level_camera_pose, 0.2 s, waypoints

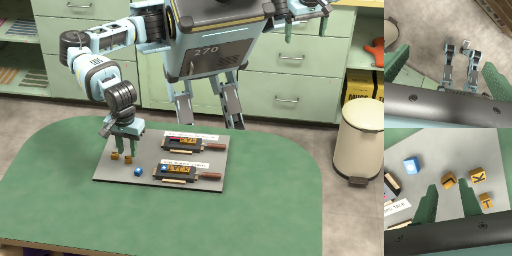R -215 1120 1241, 0 100 1, -94 0 34, 32. L 351 934 1583, 0 100 0, -96 0 -30, 110. Camera 1181, -1 64 77, 100 2 0
R446780560500600501406500534032 L588734646500600500404500470110

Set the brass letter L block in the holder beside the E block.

R446780560500600501400500501032
